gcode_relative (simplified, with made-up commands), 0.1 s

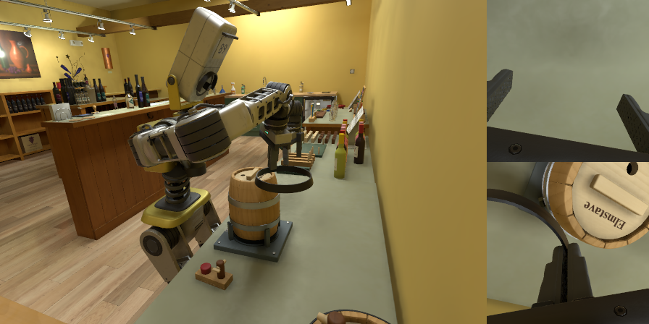R 344 -52 294, -13 16 -98, -63 75 21, 3. L 330 311 202, 0 0 -100, 26 97 0, 110. Base. Camera 557 -791 554, -36 88 -31, 93 37 -5

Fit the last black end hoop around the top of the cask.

T1 G91 G1 X-19.5 Y22.4 Z1.3 A0.2 B-0.2 C-4.9 S0.0
